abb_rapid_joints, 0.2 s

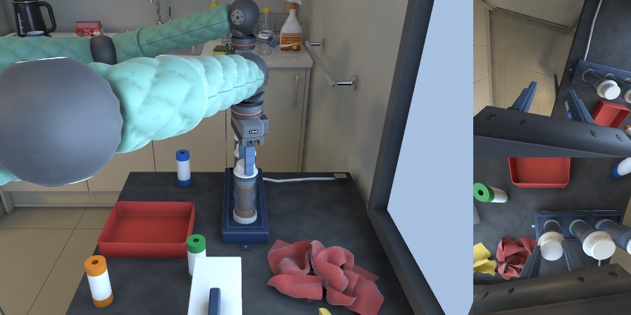R joints 101 14 -106 83 -78 78 59, 840 104 964, 1 0 -100, -13 99 0, 41. L joints 72 51 -56 86 77 -108 24, 869 445 1024, 0 0 -100, -9 -100 0, 59. Torso joints 634. Camera 743 -679 1416, 8 87 -48, 100 -9 0
T_ROB_R: MoveAbsJ [101.0,13.6,-105.9,83.0,-78.4,77.9,59.5], vmax, fine, tool0;
T_ROB_R: g_MoveTo 40.7;
T_ROB_L: MoveAbsJ [72.2,51.1,-56.0,86.1,76.5,-108.0,23.9], vmax, fine, tool0;
T_ROB_L: g_MoveTo 59.0;
Set_torso [633.6];

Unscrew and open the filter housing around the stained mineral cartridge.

T_ROB_R: MoveAbsJ [99.8,14.1,-104.2,83.2,-79.7,79.0,31.8], vmax, fine, tool0;
T_ROB_R: g_MoveTo 1.1;
